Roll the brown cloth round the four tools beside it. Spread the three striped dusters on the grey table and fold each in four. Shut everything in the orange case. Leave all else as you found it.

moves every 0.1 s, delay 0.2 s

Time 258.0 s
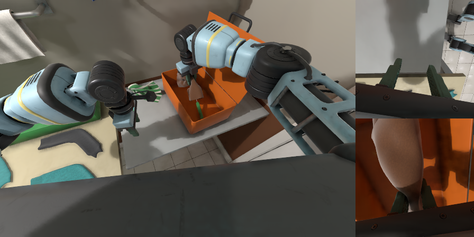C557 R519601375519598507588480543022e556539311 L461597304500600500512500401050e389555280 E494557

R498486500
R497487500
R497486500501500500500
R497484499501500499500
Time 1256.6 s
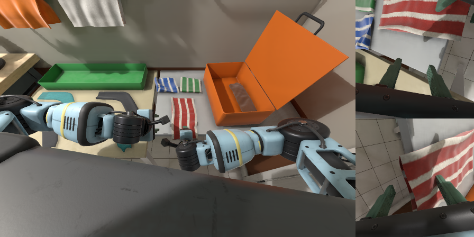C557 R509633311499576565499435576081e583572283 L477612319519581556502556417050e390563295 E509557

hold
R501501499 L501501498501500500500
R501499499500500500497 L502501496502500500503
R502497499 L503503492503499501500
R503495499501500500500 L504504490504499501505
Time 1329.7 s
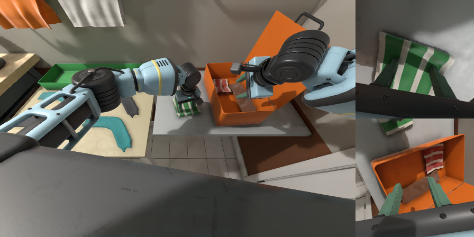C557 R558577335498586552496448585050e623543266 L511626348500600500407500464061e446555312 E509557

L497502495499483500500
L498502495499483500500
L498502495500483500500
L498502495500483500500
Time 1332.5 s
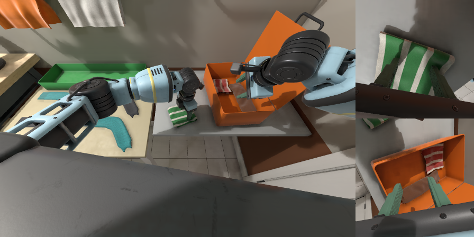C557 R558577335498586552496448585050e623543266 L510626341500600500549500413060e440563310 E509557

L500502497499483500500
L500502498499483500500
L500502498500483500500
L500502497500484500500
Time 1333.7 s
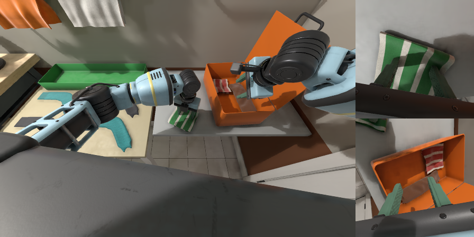C557 R558577335498586552496448585050e623543266 L510626338500600500595500468060e440567309 E509557

L500502496499483500500
L501502496499484500500
L501502496500486500500
L500502497500488500500
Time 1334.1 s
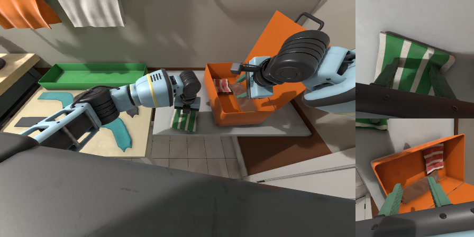C557 R558577335498586552496448585050e623543266 L510626336500600499600500493060e440569308 E509557

L500502498500490500500
L500502498500493500500
hold
hold
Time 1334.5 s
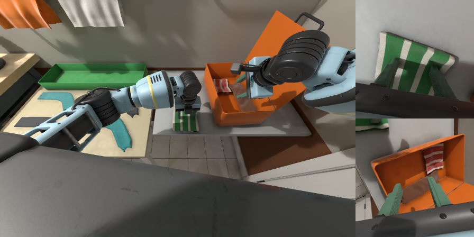C557 R558577335498586552496448585050e623543266 L511626335500600500600500509060e440570307 E509557

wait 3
L500501499499500500500
L500501498
L500501496498500500500
L500501493496500500500
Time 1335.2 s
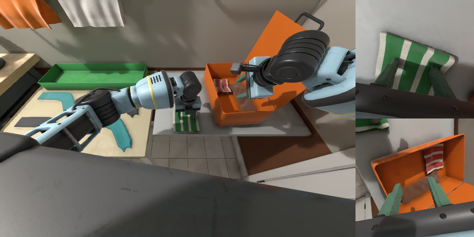C557 R558577335498586552496448585050e623543266 L511626335500600499599500510060e440570307 E509557

L500501491495500500500
L500501490495500500500
L501501489495500499500
L501501488495500499500
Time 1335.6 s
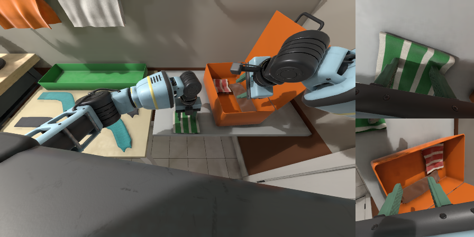C557 R558577335498586552496448585050e623543266 L511626332500600494599501510060e440571307 E509557

L500501489495500500500
L500500489494500500500
L500500489494500500500
L500500490495500500500
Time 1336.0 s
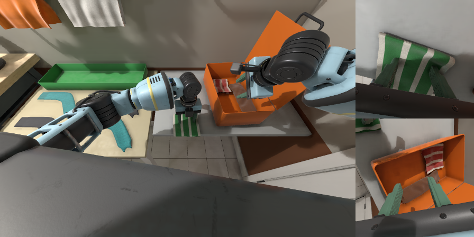C557 R558577335498586552496448585050e623543266 L511626328501599487599501510060e440572306 E509557

L500501492496500500500
L500501494
L500501496498500500500
hold
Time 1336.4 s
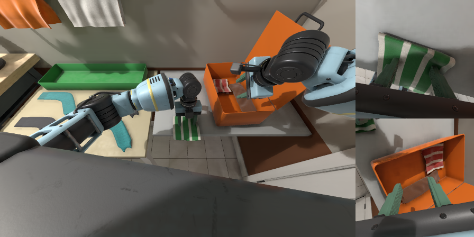C557 R558577335498586552496448585050e623543266 L511626324501598481599501510060e440573306 E509557

hold
hold
R497502496501500500500
R494504492502500500500
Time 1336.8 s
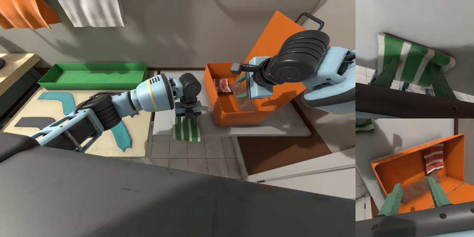C557 R558577335498586552496448585050e623543266 L511625323501598480599501510060e440573306 E509557

R490507485504501500500
R487509480505501500503e503504497
R485510476505501501500
R483511476506501501500
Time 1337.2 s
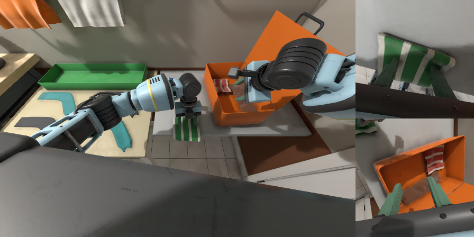C557 R555580330498583555496445583050e624544265 L511625323501598480599501510060e440573306 E509557

R483512475506501500500
R483513476506501500500
R482514479506501500500
R481518481506500500503
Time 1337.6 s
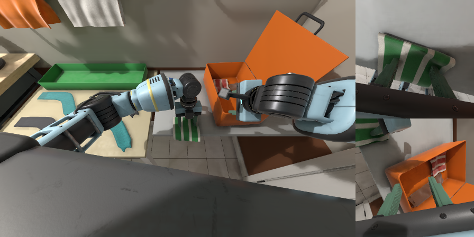C557 R548584319498578562498438578053e623549265 L511625323501598480599501510060e440573306 E509557

R479521485506500500500
R479523488506500500500
R479523488506500500500
R480523488506500500500
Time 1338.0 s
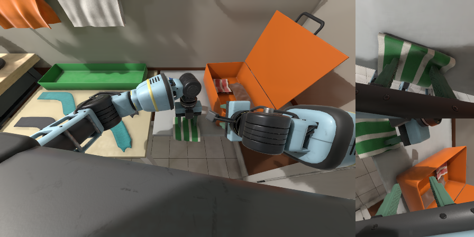C557 R540592312498572569499431572056e616558269 L511625323501598480599501510060e440573306 E509557

R479523488506500500500
R479523488506500500503
R479523488506500500500e476522506
R479523488506500500500e476521505
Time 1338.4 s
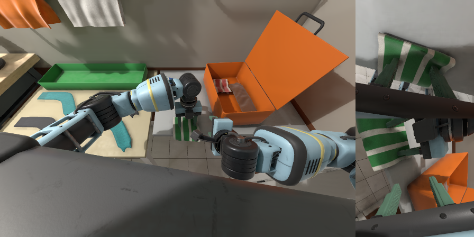C557 R531602306498566575499425566057e607569272 L511625323501598480599501510060e440573306 E509557

R480523489506500500500
R481522491507500500500
R482521495507500500500
R483519498507500500503
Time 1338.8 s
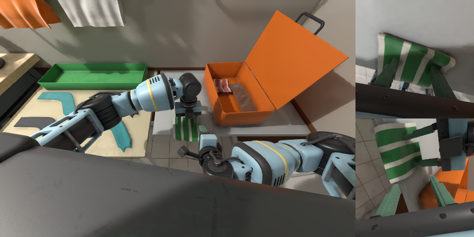C557 R522612302498559581499419559059e597578273 L511625323501598480599501510060e440573306 E509557

R484518500508500500500
R485518501508500500500
R486518501508500500500
R487516502507499500500
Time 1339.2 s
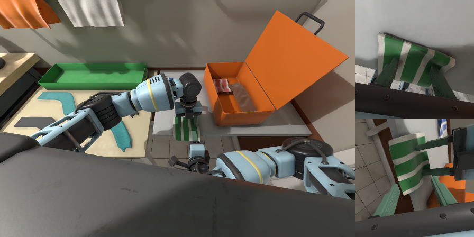C557 R515620301498549587499413549062e589585272 L511625323501598480599501510060e440573306 E509557

R489513504506499500500e487505500
R493510507504500500500
R496508508503500500500
R498506508
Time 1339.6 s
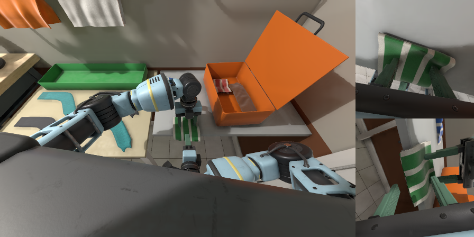C557 R510627303498540592499408540062e583589272 L511625323501598480599501510060e440573306 E509557

R498503507501500500500
R499502505
hold
hold
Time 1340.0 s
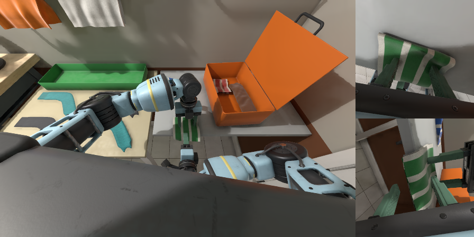C557 R509629306498538593499407538062e582589272 L511626323501598480599501510060e440573306 E509557

hold
R500499502
R500499505500500500497
R500498508
R500498509501500500500
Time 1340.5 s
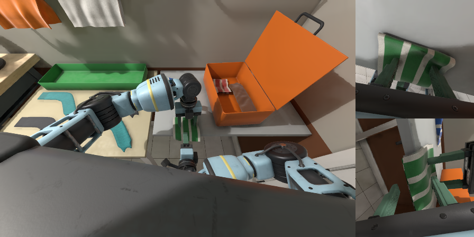C557 R509629307498538593499407538062e582589272 L511626323501598480599501510060e440573306 E509557

R500498509
R500498509501500501492
R500496506
R500495502500500500491
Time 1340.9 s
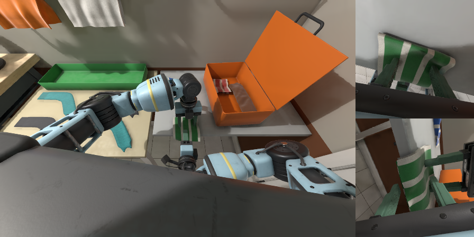C557 R509628310498537593499407537053e582588273 L511626323501598480599501510060e440573306 E509557

R500494499
R501494498500500500491
R500494498e499497504
R500494497500500500495
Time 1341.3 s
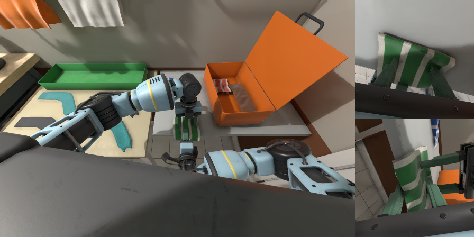C557 R509626311498537593500407537036e583587273 L511626323501598480599501510060e440573306 E509557

R500495497
hold
R500499500
hold
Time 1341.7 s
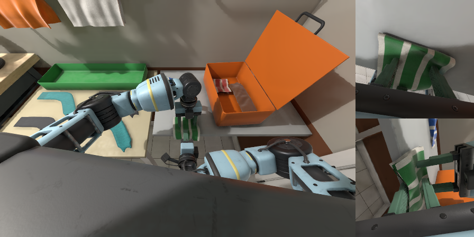C557 R509623310497537593500407537028e583586274 L511625323501598480599501510060e440573306 E509557

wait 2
R500500499500500500496
R500501499501500500491
R500502499
R500502499500500499493
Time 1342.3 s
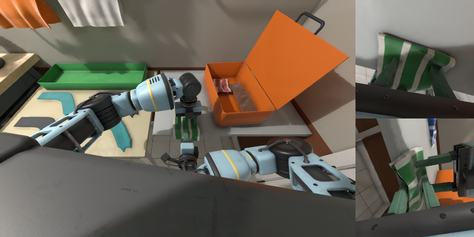C557 R509623310498536593500407536020e583586274 L511625323501598480599501510060e440573306 E509557

R500501499
R500501499
R500501499500500500497
R500501499
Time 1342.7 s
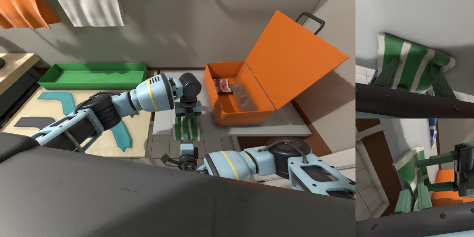C557 R509624309498536593499407536012e583586274 L511625323501598480599501510060e440573306 E509557

hold
hold
hold
R500500500500500500495
hold
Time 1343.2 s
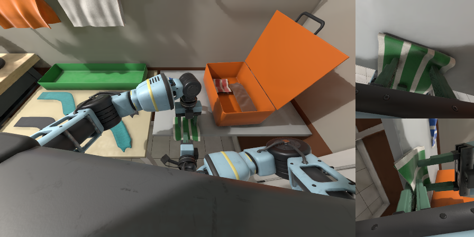C557 R509624309498536593499407536008e583586274 L511625323501598480599501510060e440573306 E509557

hold
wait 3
L500499500
L500497501501500501500
L500492501
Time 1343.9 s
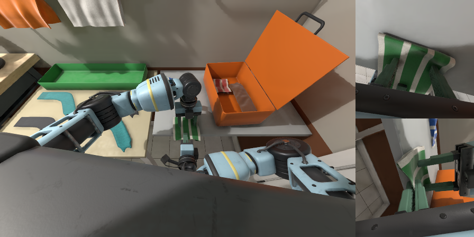C557 R509624309498536593499407536004e583586274 L511625323501598479599501510060e440573306 E509557

L499488501502500500500
L498484503502500500500
L498482504503500500500
L497482505503500500500
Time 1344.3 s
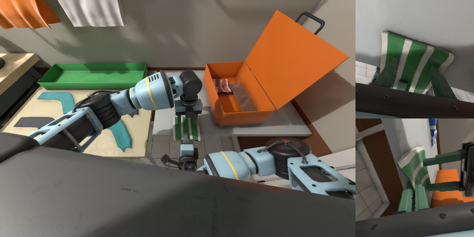C557 R509624309498536593499407536004e583586274 L511620324500598482599502510060e439571307 E509557

R500499500 L493483506504500500500
R500498501499501501500 L489483509505500500500
R500497501 L485483512507501500500
R500496501498500500500 L481484515508501501500
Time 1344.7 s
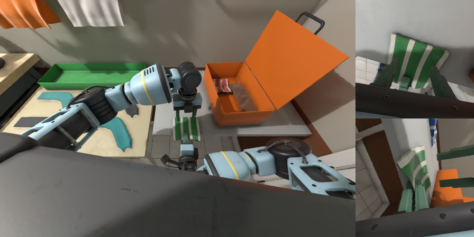C557 R509624309498537593500407537004e583586274 L508613327500599488599501510060e436568308 E509557

R500495501 L478483517509501501500
R500494502498500500500 L477484518509501500500e477486502
R500494502498500500500 L477485518509501500500
R500492503496500500500 L478487520510501501500
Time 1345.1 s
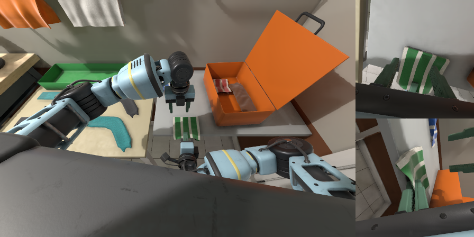C557 R509622309498539592500408539004e583585275 L499606334500600501600500509060e427563310 E509557

R501490504495500500500 L480490521510502501500
R501487507494500500500 L482493523510502500500
R501485508493500500500 L483495524510502501500
R501482509492500500500e504485509 L484497525511502501500
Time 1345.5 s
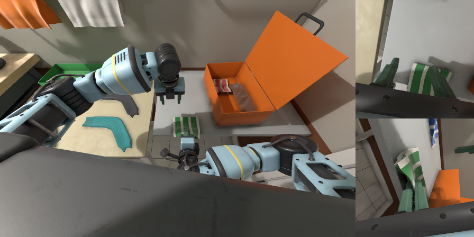C557 R509618311498545589500411545004e585583276 L490601343500599516600499506060e419560309 E509557

R502482509491500500500 L485498525511502501500
R502482510491500500500 L487499523510502501500
R503482510492500500500 L490499522509501500500
R504483512492500500500 L493500520507500500500
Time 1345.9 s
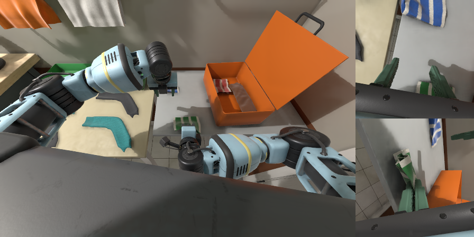C557 R510610315498556583499417556004e587576279 L484600353499595531600500503060e414558308 E509557

R504483514492500500500 L495501519507500500500
R504482515492500500500 L497502518507500500500
R504482514492499500500e505482507 L497502517506500500500
R505482514492499500500 L498501515505500500500
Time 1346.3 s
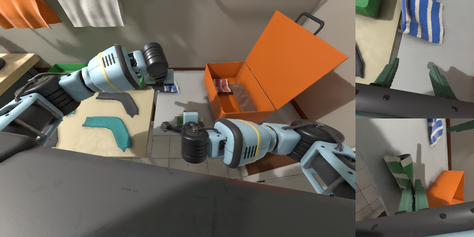C557 R511602321498565576499424565004e589571282 L481600362499591541600500503060e412558308 E509557

R506482514493500500500 L499501514505500500500e500497501
R508481514494500500500 L500502511504500500500
R510480515494499500500 L500501509503500500500
R511480515495499500500 L501501507503500500500
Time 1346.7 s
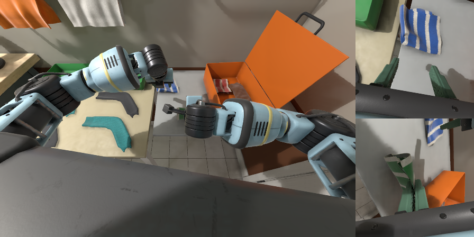C557 R514594327498573569498431573004e591563284 L481601367499588547600500503060e413558308 E509557

R511480514495499500500 L501501506
R512479515496500500500 L501501505501500500500
R513479515496500500500 L501501505502500500500
R513479515496499500500 L501501505
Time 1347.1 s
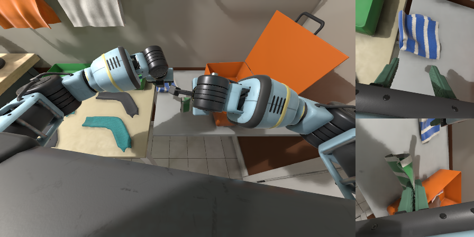C557 R519585334497577563497437577004e594557285 L481601370499587550600500503060e414558308 E509557

R512479515496499500500 L501501504501500500500
R513480515496500500500 L501501504501500500500
R515483515496500500500 L501501504
R517485516498499500500 L501501504501500500500
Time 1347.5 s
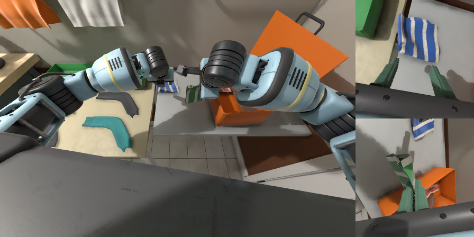C557 R524576340497581559497441581004e596551285 L481602372499586552600500503060e414558308 E509557

R518488517499499500500 L501501504
R520491519e509490497 L501501503
R522493520 L500501503
R521494519500499500500 L500500503
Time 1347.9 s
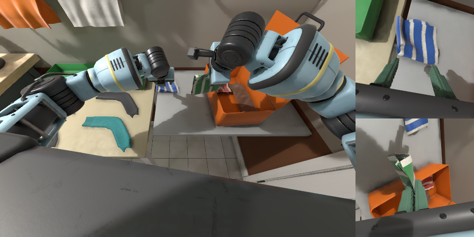C557 R532570348497582557496443582004e600547284 L482602374499585552600500503060e415559309 E509557

R522493519 L500501503
R521494519500499500500 L501501502
R521496519 L500501502
R521499519 L500501503
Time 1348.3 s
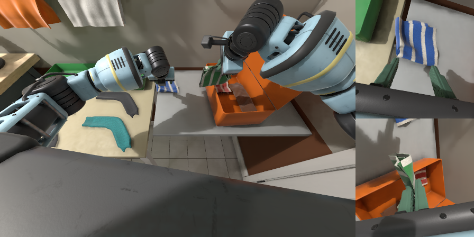C557 R541567357496582557495443582004e603545282 L482603375499585552600500503060e416559309 E509557

R521501519501499500500 L501501503
R521503520 L501500503
R521505520502499500500 L501500503
R520506520 L501500503
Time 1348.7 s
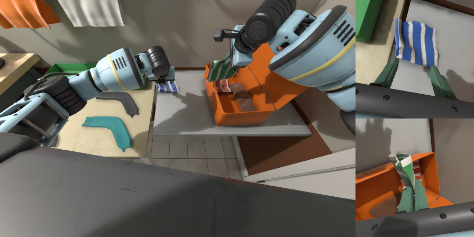C557 R551567365495582557494442582004e604545281 L482603376499585552600500503060e417559309 E509557

R520507520502500500500 L501501503
R518508518502500500500 L501501503
R516511516502499500500 L501501503
R511513512502499500500 L501500502
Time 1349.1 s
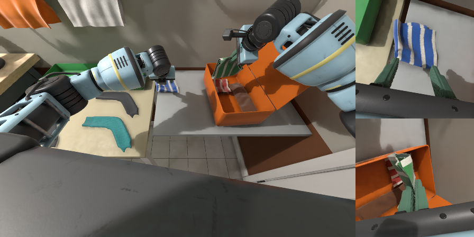C557 R559570374495580560494440580004e605546281 L483603378499585552600500503060e418559309 E509557

R507516509502500500500 L501500502
R504518507502500500500 L501501502
R502519506502500500500
R501520505 L500501501
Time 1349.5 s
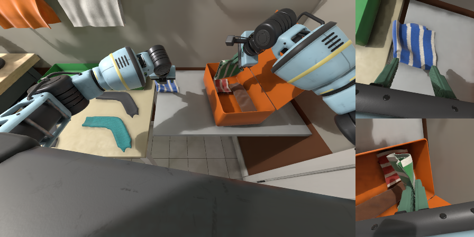C557 R563577379494578562493438578004e605550280 L483603379499585552600500503060e419559309 E509557

R501519505502500500500 L500500502
R501518504 L501500502
R501515504501500500500e499504499
R500510503
